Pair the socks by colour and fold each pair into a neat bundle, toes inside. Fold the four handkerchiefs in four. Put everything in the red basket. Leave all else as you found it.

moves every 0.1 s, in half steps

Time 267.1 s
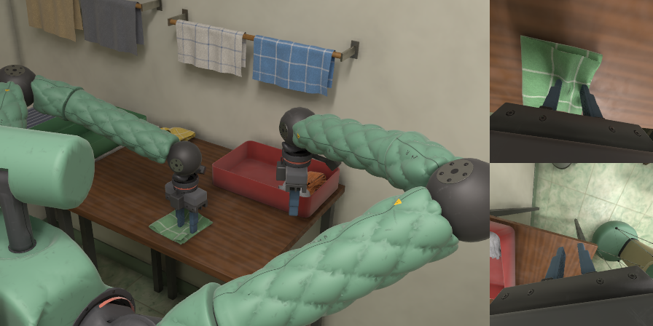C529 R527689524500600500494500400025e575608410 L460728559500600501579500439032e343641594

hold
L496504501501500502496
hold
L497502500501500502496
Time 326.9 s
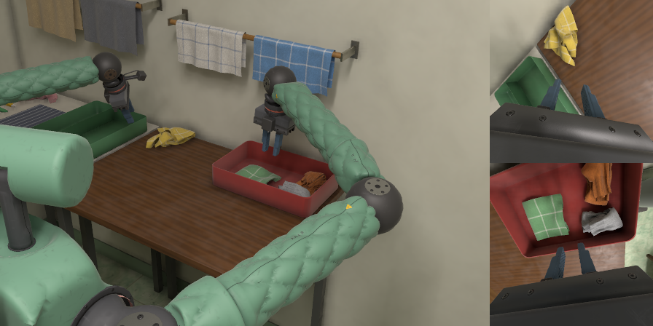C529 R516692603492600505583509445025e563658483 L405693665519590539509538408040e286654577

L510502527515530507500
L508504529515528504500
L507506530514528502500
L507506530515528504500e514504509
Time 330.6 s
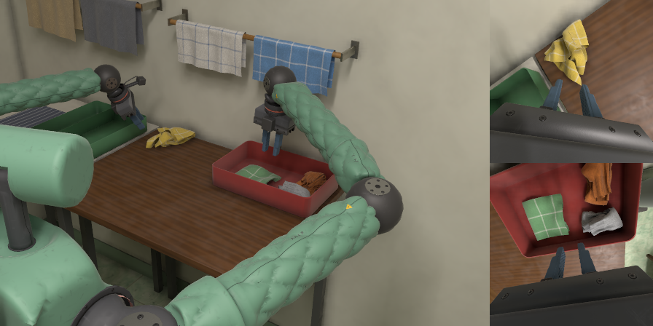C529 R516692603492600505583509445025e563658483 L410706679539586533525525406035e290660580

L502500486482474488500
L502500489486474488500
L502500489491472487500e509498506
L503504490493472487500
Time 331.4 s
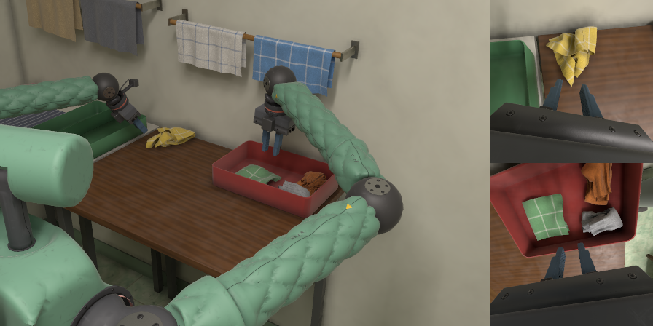C529 R516692603492600505583509445025e563658483 L411709676541583538561506421035e286661579

L501514492497472485500
L501514492495472486500
L501516492495472486500
L503518493495472486500
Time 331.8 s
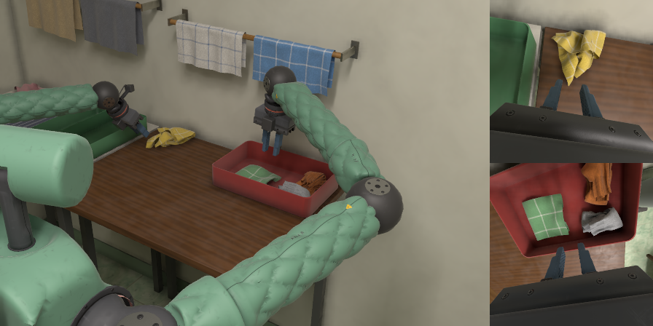C529 R516692603492600505583509445025e563658483 L411714675541580544578495437035e285663578

L501518494497472485500e505504504
L501512494497476490500
L499506496500484493500
L499502496499492496500
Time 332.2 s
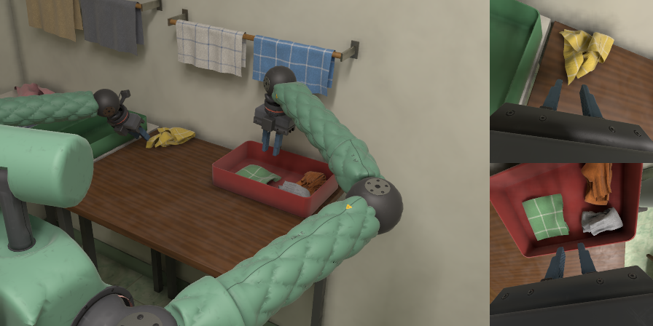C529 R516692603492600505583509445025e563658483 L411717675540577549585488449035e284664577

hold
L502496496
hold
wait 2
L502498499
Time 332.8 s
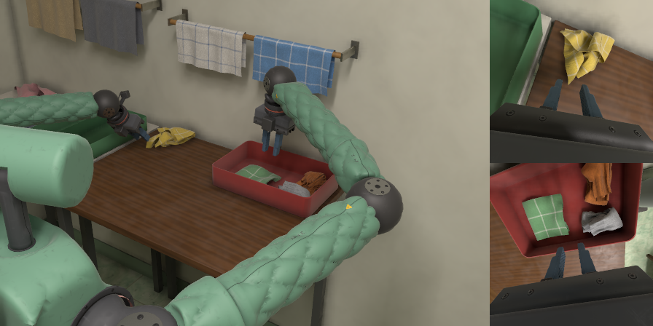C529 R516692603492600505583509445025e563658483 L411717674540577549586488450035e283664577

L503502500
L505504504
L505504504
L505504504
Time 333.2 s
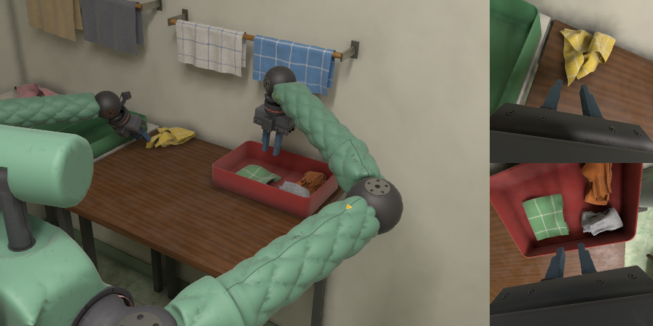C529 R516692603492600505583509445025e563658483 L412719675540577549586488450035e285664578

L502506503
L502506503
L502506503
L505504504
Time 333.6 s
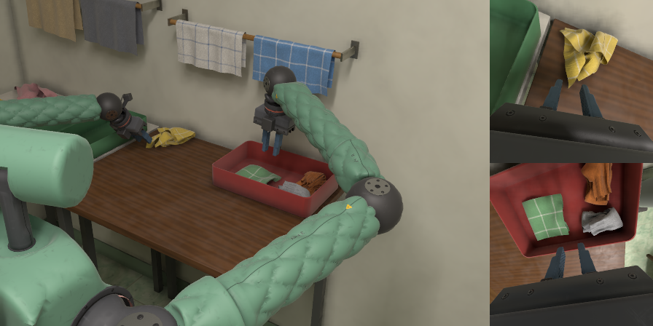C529 R516692603492600505583509445025e563658483 L412720677540577549586488450035e286665579

L505504504
L507506503
L507506503
L505504504
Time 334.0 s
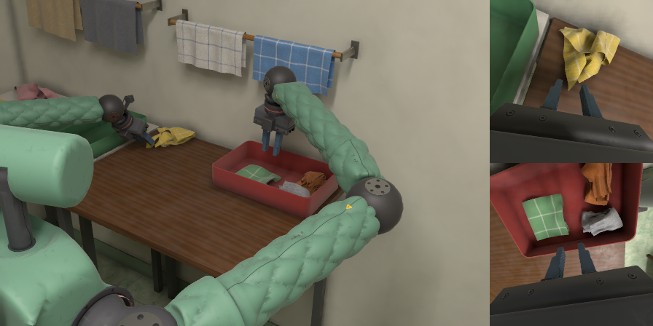C529 R516692603492600505583509445025e563658483 L414723678540577549586488450035e287665579

L505504504
L504506502
L504506502
L505504504
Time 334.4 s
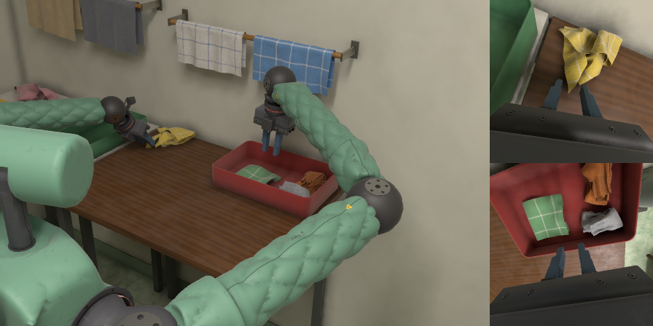C529 R516692603492600505583509445025e563658483 L414724679540577549586488450035e288665580

L504502502
L503500500
hold
L500496497
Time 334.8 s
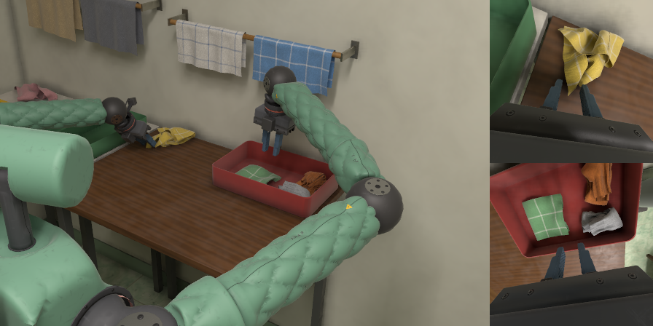C529 R516692603492600505583509445025e563658483 L415726680540577549586488450035e289666581

hold
L500496497500500500493
hold
L502494496
L502494496500500500493
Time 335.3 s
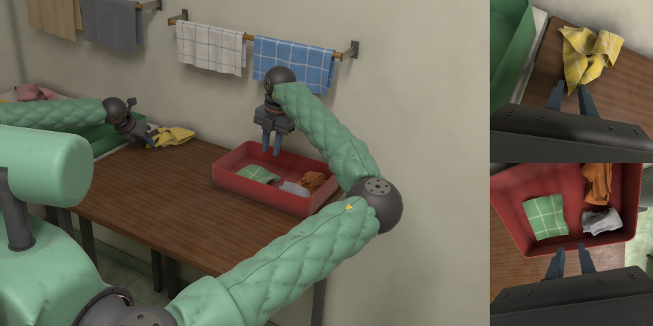C529 R516692603492600505583509445025e563658483 L415725680540577549586488450021e289666581

hold
L500496497500500500493
hold
L500496497501500502495
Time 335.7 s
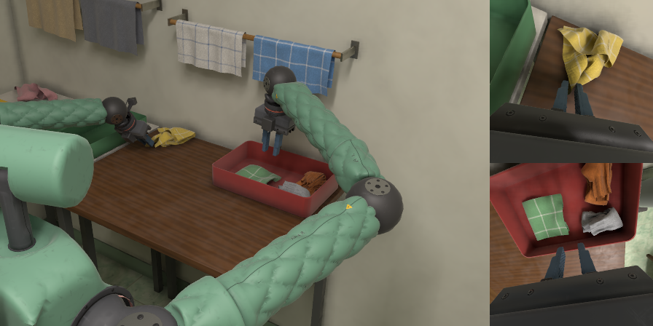C529 R516692603492600505583509445025e563658483 L415725680540578549586488450008e289666581

hold
L500496497500500500497
hold
L499496498500500500497
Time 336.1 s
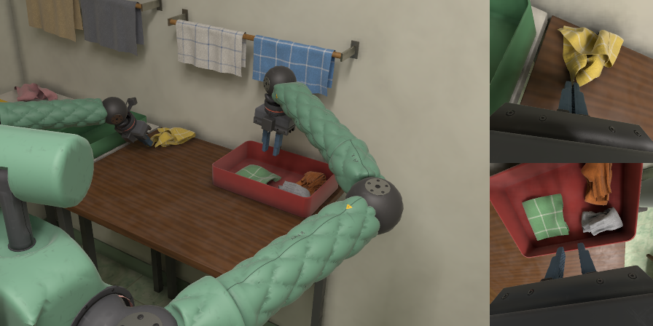C529 R516692603492600505583509445025e563658483 L415726680540578549586488450002e289666581

hold
hold
L502496496500500500504
hold
L502494496
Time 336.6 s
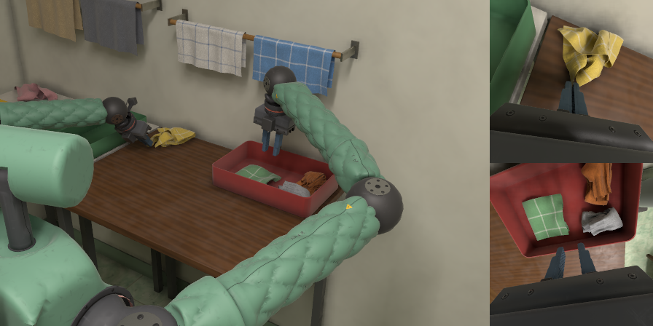C529 R516692603492600505583509445025e563658483 L415726680540578549586488450002e290666581

hold
hold
L501494494
hold
hold
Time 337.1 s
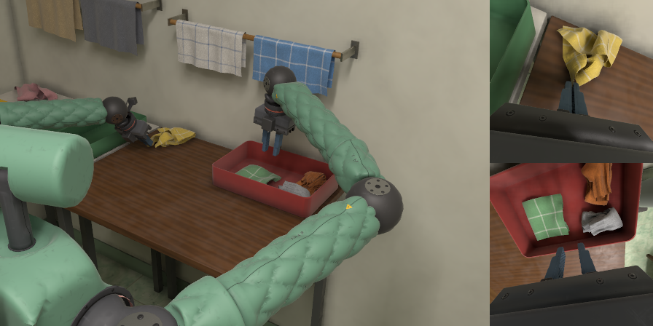C529 R516692603492600505583509445025e563658483 L415725679540578549586488450002e289666581

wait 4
R496494491496504501524 L501482494500500503500e516490508
R491490484490508500500 L501466487498502504500
R485486476486514501500 L500446480496504505500
R482484471482520503500 L500432476496506508500
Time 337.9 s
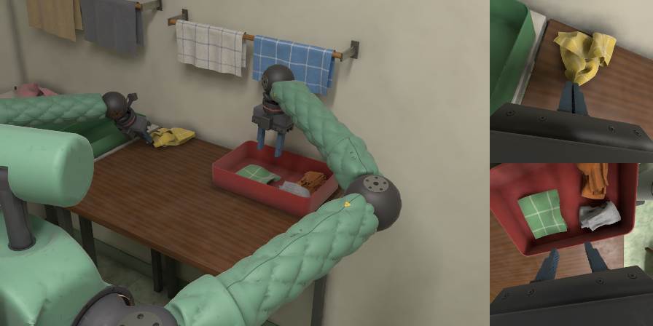C529 R515691601492600499580506440049e562657484 L415720678539579547585489449002e289663580

R482486468480522507500 L501430474495508511500
R483490470480524510500 L503432473494512512500e516474505
R483492473482524513500 L504438472494516512500
R480492475486524518500 L503440470494520512500
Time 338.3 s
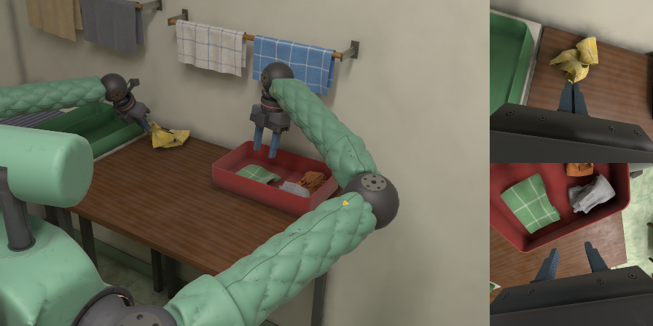C529 R511689595485598487568501427049e562657484 L416706673536584541581493442002e290658580

R481492477488526521500 L502442469494522512500
R484494477488526521500 L502442469494524512500
R484492477488526521500 L504446468494524512500
R484494477487524519500 L504446468494524512500e524478510
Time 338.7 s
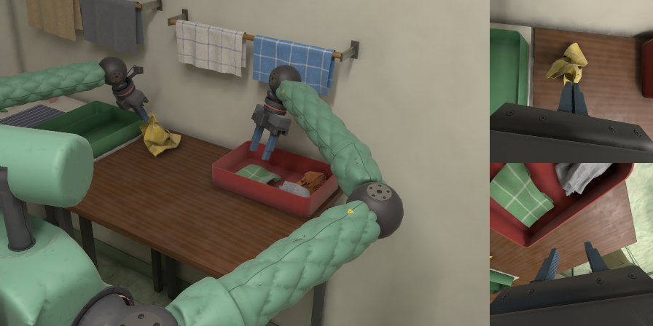C529 R507688591468593483553503415049e564662482 L416695667535588531571497430002e291655580

R483492480487524519500 L503448466495524514500e523476508
R483492480488526521500 L501446464495524514500e523476508
R483494480488526521500 L504448465494522512500
R485494479488524521500 L506448464495522511500
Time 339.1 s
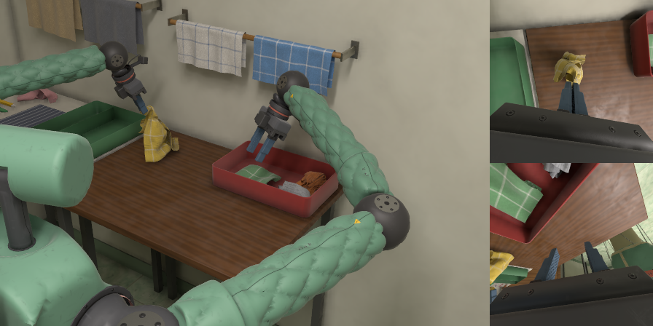C529 R504687588452586482537502407049e568666479 L417686660531592522559500419002e293650580

R480494480491524521500 L508444460497526512500
R480494480495524524500e518534477 L508442457497530512500
R480494480498524524500 L510442456497530512500
R480496480499524526500 L513440453497532512500
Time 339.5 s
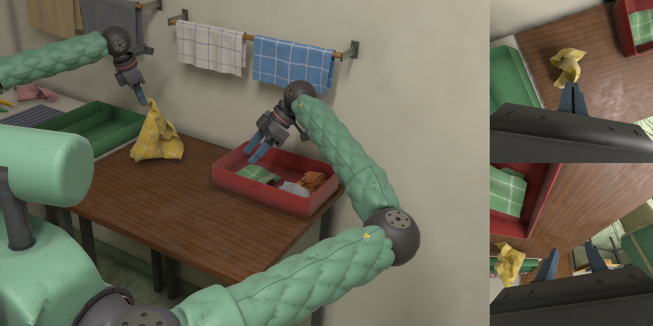C529 R500686584439578487523501403049e572672473 L418676653528595515544502410002e296646581

R480496480500524524500 L516440451498532514500e536468509
R482496481500524524500 L517440448498532514500e539466509
R480498480499524526500 L519440444497532512500e539468509
R482498481499524526500 L519442444497532512500e539472509
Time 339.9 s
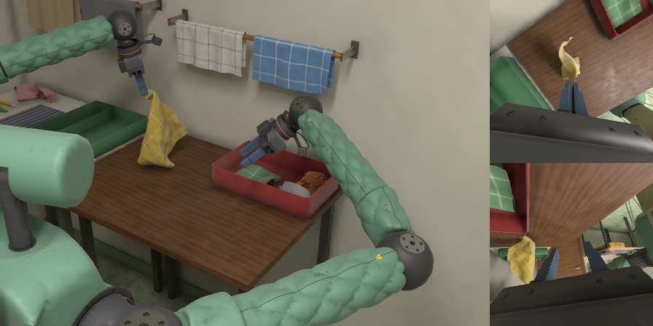C529 R496686580423564500503503400049e578680464 L422663642521598507519503402002e301639581

R480500482500524524500 L517444445497532512500e541472510
R480498482502524526500 L519446444497532512500e540472508
R480498482500522527500 L517450445498532511500
R481498484500522524500 L519452444499532513500
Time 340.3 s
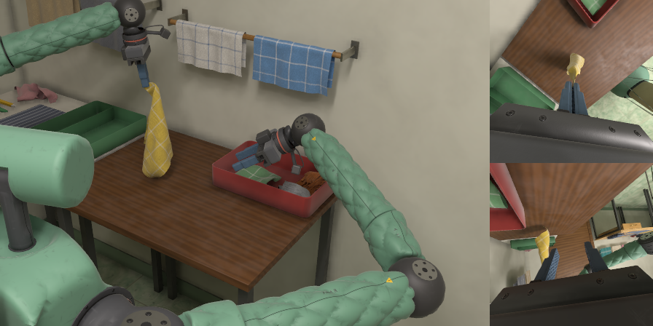C529 R491687577414550514485502401049e582689455 L425652631513599501496502400002e306633582

R482496486503522525500 L516458447498530511500
R482496486506524525500 L516460447500530510500
R482500486509524526500 L514464448502528506500
R481496487510522525500 L514464448502528506500e527480503
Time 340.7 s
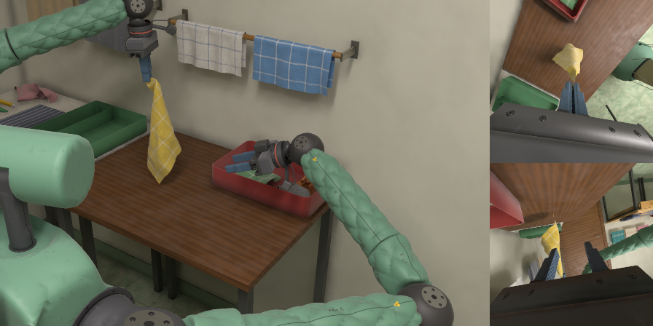C529 R488686575411533530469501405049e585698446 L429645621506600500475501403002e311628582

R482498488510522525500 L514466448502528506500e528478502
R480496490510522525500 L516468447502528506500e528480502
R483498490510522525500 L516472447502528506500e527486503
R483498493512522523500 L514474448501528504500e527486503
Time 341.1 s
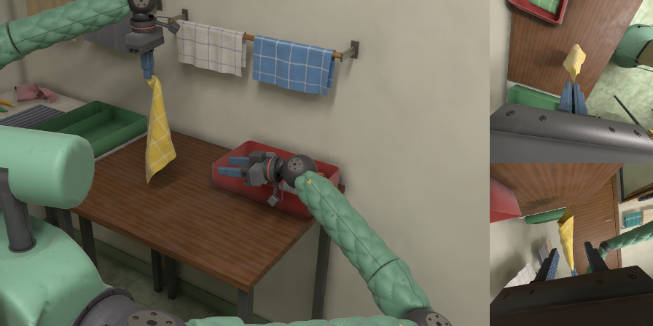C529 R484686573412516545454501411049e585707438 L431639610502600500456501410002e314624581

R485498493510518520500 L512478455501524504500
R490496493506512515500 L507484468501516504500
R494496495503508508500 L504490482501508502500
hold
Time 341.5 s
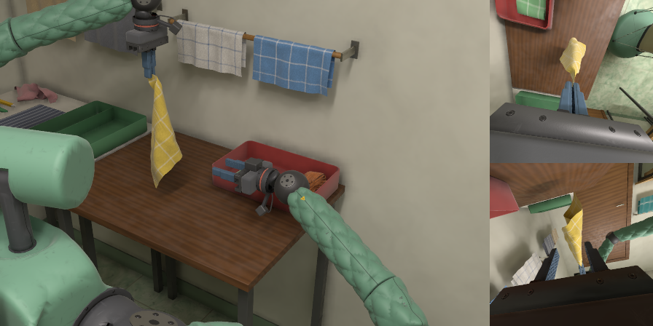C529 R481687572416504555445500416049e585714434 L433636604500600501445500417002e316622581

hold
hold
hold
R500498497
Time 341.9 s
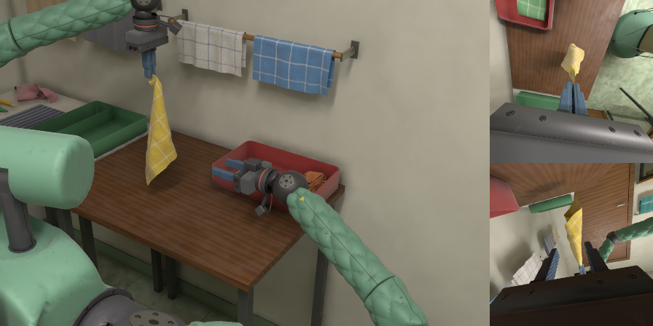C529 R481686572417504555445500417049e585713434 L433636604500600501445501417002e316622581

hold
hold
hold
hold
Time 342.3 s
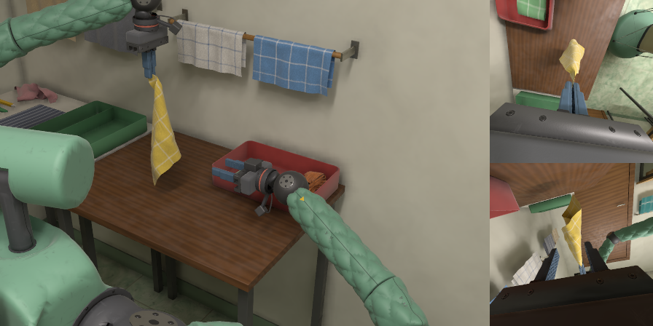C529 R481687572417504555445500417049e585713434 L433636604500600501445501417002e316622581

hold
hold
hold
hold
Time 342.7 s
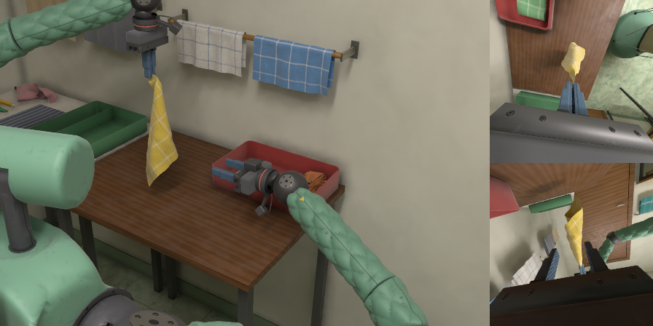C529 R481687572417504555445500417049e585713434 L433636604500600501445501417002e316622581

hold
hold
hold
hold
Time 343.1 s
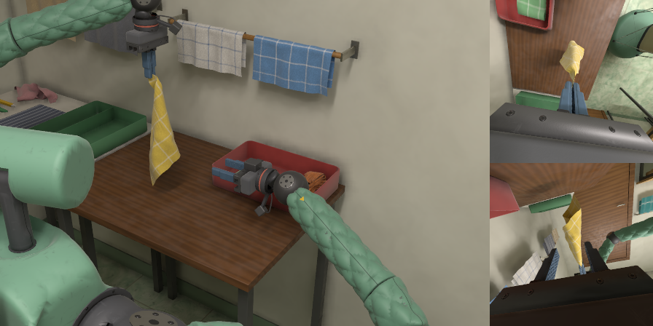C529 R481687572417504555445500417049e585713434 L433636604500600501445501417002e316622581

hold
hold
hold
hold
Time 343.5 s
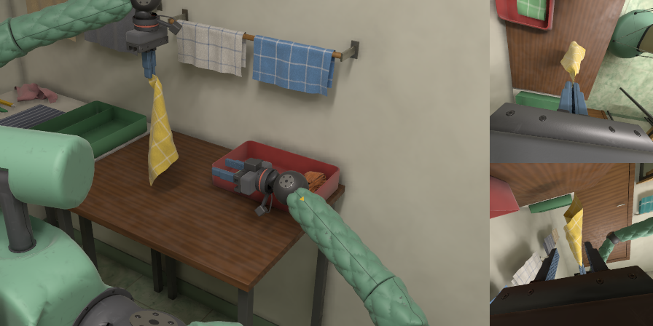C529 R481687572417504555445500417049e585713434 L433636604500600501445501417002e316622581

hold
hold
hold
hold
